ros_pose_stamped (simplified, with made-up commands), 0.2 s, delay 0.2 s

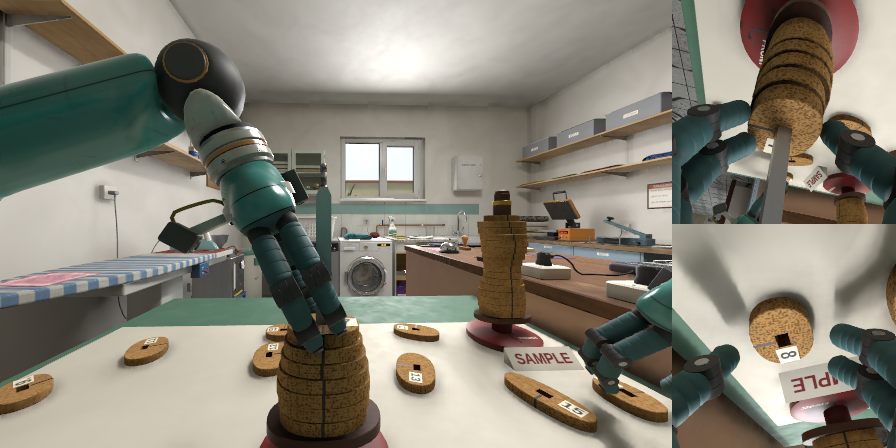R 474 -375 46, 44 2 -90, 15 98 10, 58, tips 0 -38 145, 12 37 146, -12 37 146. L 413 12 149, 0 -45 -90, 97 20 -10, 42, tips 0 32 146, 12 -29 147, -12 -26 146. Base. Head -1 0. Camera 192 -2 234, 100 -2 0, -2 -100 0
right_pose: {position: {x: 0.4742, y: -0.3753, z: 0.0464}, orientation: {x: 0.085, y: 0.970, z: 0.031, w: 0.227}}
right_gripper: {position: 0.0576}
right_thumb: {thumb_x: 0.0000, thumb_y: -0.0378, thumb_z: 0.1454}
right_index: {index_x: 0.0115, index_y: 0.0371, index_z: 0.1464}
right_middle: {middle_x: -0.0115, middle_y: 0.0367, middle_z: 0.1463}
left_pose: {position: {x: 0.4135, y: 0.0115, z: 0.1491}, orientation: {x: 0.607, y: 0.761, z: -0.179, w: 0.142}}
left_gripper: {position: 0.0425}
left_thumb: {thumb_x: 0.0000, thumb_y: 0.0323, thumb_z: 0.1456}
left_index: {index_x: 0.0115, index_y: -0.0289, index_z: 0.1467}
left_middle: {middle_x: -0.0115, middle_y: -0.0257, middle_z: 0.1461}
base: {forward: 0.0000, left: 0.0000, turn_left: 0.000}
head: {pan: -0.020, tilt: 0.000}

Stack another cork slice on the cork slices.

right_pose: {position: {x: 0.4812, y: -0.3752, z: 0.0271}, orientation: {x: 0.089, y: 0.969, z: 0.030, w: 0.227}}
right_gripper: {position: 0.0384}
right_thumb: {thumb_x: 0.0000, thumb_y: -0.0258, thumb_z: 0.1454}
right_index: {index_x: 0.0115, index_y: 0.0251, index_z: 0.1464}
right_middle: {middle_x: -0.0115, middle_y: 0.0247, middle_z: 0.1463}
left_pose: {position: {x: 0.4127, y: 0.0228, z: 0.1577}, orientation: {x: 0.607, y: 0.762, z: -0.179, w: 0.141}}
left_gripper: {position: 0.0561}
left_thumb: {thumb_x: 0.0000, thumb_y: 0.0363, thumb_z: 0.1456}
left_index: {index_x: 0.0115, index_y: -0.0361, index_z: 0.1468}
left_middle: {middle_x: -0.0115, middle_y: -0.0362, middle_z: 0.1471}
base: {forward: 0.0001, left: 0.0001, turn_left: 0.000}
head: {pan: -0.020, tilt: -0.001}
